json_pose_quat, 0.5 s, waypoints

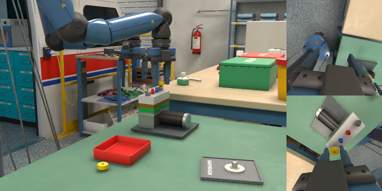R 536 -7 161, 0 0 -100, -95 -31 0, 36. L 444 201 152, 0 0 -100, 85 -53 0, 94. Base. Camera 386 -1166 347, 7 98 -20, 100 -7 0
{"right": {"position": [0.536, -0.007, 0.161], "rotation": [0.001, 0.809, -0.587, 0.002], "gripper": 0.036}, "left": {"position": [0.444, 0.201, 0.152], "rotation": [0.000, 0.875, 0.484, 0.001], "gripper": 0.094}, "base": [0.000, 0.000, 0.000]}

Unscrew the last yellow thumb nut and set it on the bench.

{"right": {"rotation": [-0.001, 0.455, -0.890, -0.001], "gripper": 0.016}, "left": {"position": [0.444, 0.200, 0.152]}}
